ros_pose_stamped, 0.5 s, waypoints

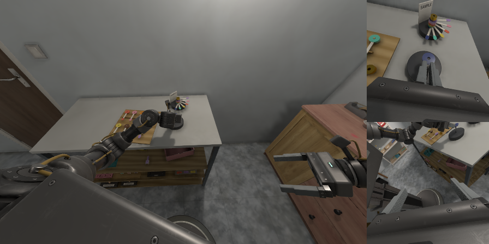R 381 -203 247, -6 83 -56, 97 -9 -24, 110. L 637 287 93, 74 20 -64, 26 -96 0, 8. Camera 126 29 630, 65 25 -72, 36 -93 0
right_pose: {position: {x: 0.3810, y: -0.2027, z: 0.2469}, orientation: {x: -0.690, y: -0.552, z: -0.265, w: 0.387}}
right_gripper: {position: 0.1100}
left_pose: {position: {x: 0.6370, y: 0.2867, z: 0.0927}, orientation: {x: -0.897, y: -0.120, z: -0.422, w: 0.057}}
left_gripper: {position: 0.0076}

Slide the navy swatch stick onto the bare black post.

right_pose: {position: {x: 0.3810, y: -0.2024, z: 0.2470}, orientation: {x: -0.690, y: -0.552, z: -0.265, w: 0.387}}
left_pose: {position: {x: 0.6348, y: 0.2886, z: 0.0826}, orientation: {x: -0.888, y: -0.119, z: -0.440, w: 0.061}}
left_gripper: {position: 0.0059}
